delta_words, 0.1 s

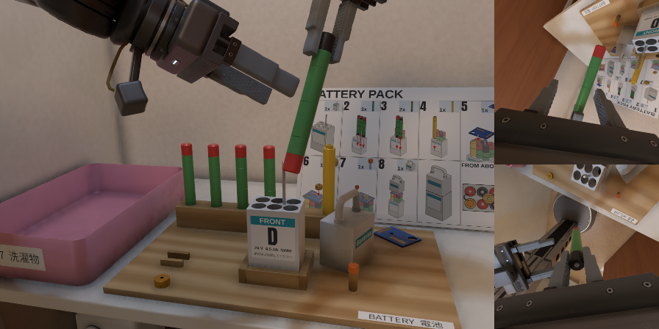R 91 14 550, -28 92 -27, 89 36 29, 21. L 25 52 490, 84 50 21, -37 22 90, 60. Camera 1178, -1 27 96, 100 4 0

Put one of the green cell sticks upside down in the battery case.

R left 19 up 9 away 44 tipaway 10 ccw 2 tipright 10 close 21 L left 9 up 5 near 2 tipaway 0
